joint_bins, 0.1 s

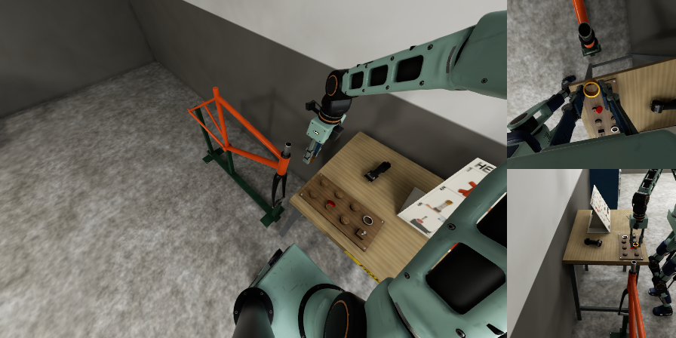R joints -17 30 31 103 -18 53 -33, 390 316 167, -1 -1 -100, 100 -1 -1, 34. Torso joints 391. Base. Camera -33 185 683, 36 39 -85, 73 -68 0

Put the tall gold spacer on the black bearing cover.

118 137 127 109 126 138 134 46 128 128 128 128
